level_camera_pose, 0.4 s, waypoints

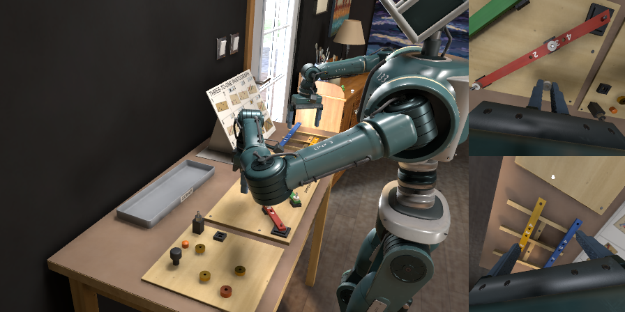R 301 538 1455, -1 100 0, -95 0 -30, 110. L 59 569 987, 0 100 0, -39 0 -92, 16. Base. Camera 642, 2 43 90, 100 -4 0
R575635614499600500405500470110 L515642497500600500461500408016 B500500500

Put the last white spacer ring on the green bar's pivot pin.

L532641535500600500461500408000
